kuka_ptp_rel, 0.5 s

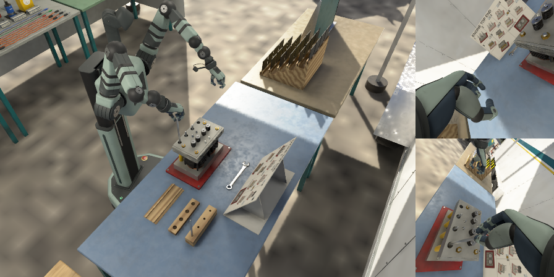R joints 169 -18 -37 122 -68 -24 -30, 411 -168 358, 1 1 -100, 69 73 2, 3, tips 13 30 105, 19 44 105, 5 47 105, -8 34 54. L joints 162 26 14 119 17 -9 -29, 500 204 282, 0 0 -100, -96 29 0, 14, tips 14 -21 90, 14 -59 91, 5 -36 62, -8 -34 56. Torso joints 722. Base. Camera 907 -1173 1428, -22 64 -74, 95 31 -1

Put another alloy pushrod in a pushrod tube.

R: PTP_REL {A1 -3.36, A2 -1.03, A3 3.21, A4 -6.09, A5 1.22, A6 -1.13, A7 5.91}
R: GRIP(0.6)
L: GRIP(13.7)
